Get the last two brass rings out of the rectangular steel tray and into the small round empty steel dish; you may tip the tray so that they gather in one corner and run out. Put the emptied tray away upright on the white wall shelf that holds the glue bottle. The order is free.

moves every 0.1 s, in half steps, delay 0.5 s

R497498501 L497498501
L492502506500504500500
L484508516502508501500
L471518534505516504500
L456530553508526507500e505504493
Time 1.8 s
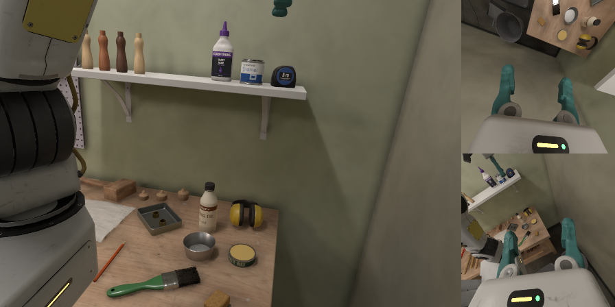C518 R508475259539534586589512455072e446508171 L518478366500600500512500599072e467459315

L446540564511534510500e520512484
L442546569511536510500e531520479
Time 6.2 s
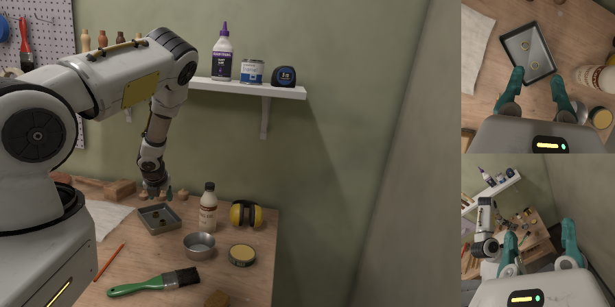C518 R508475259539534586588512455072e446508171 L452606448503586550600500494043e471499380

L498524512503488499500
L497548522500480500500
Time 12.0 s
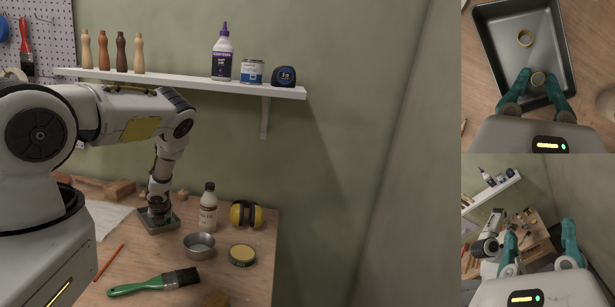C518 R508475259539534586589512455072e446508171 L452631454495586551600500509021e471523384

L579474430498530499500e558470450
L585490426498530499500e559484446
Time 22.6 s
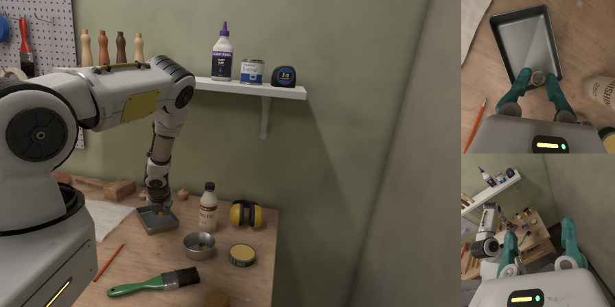C518 R507475259539534585589512455072e446508171 L456616446500588547600501498021e471506382

L576506423492534499500
L561508434494530500500
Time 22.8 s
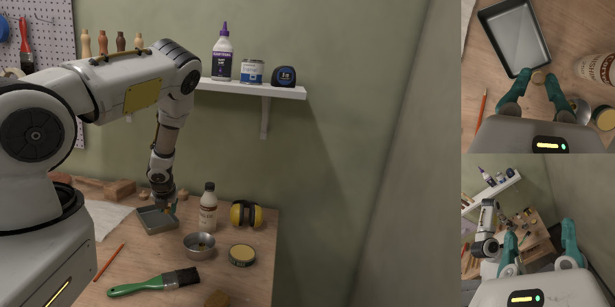C518 R508475259539534585588512455072e446508171 L462614440504589545599502488021e476502378

L544508452496522501500
L527504471496514501500
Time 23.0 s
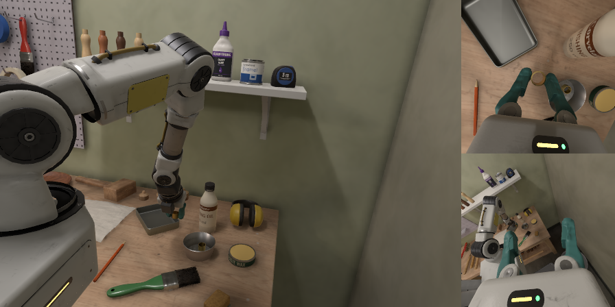C518 R508475259539534585588512455072e446508171 L471614432508591541597502476021e481500373

L511502487
hold
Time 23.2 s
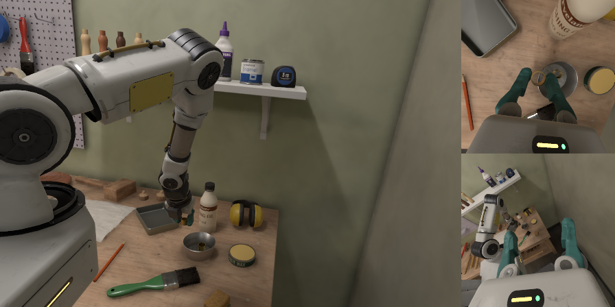C518 R508475259539534585588512455072e446508171 L479615424513592537594501465021e485499369

hold
L498498499
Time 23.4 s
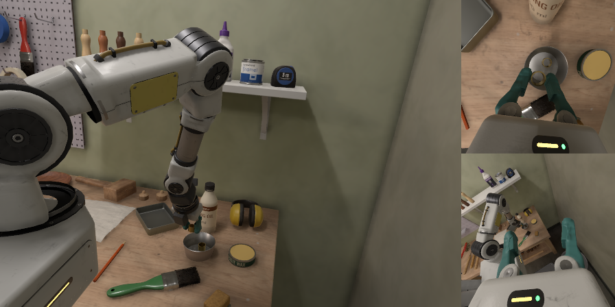C518 R508475259539534586588512455072e446508171 L483616419516593534590501457021e487499366

hold
hold
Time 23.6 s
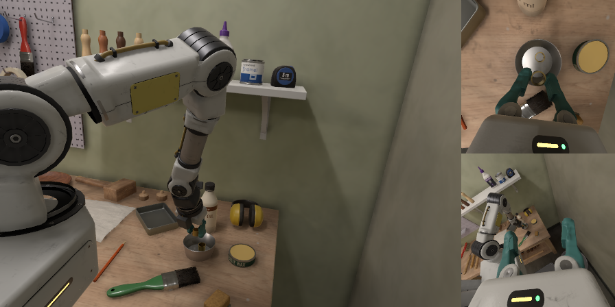C518 R508475259539534586588512455072e446508171 L485616417516593533589500455021e488499366

L497506501
L499516502
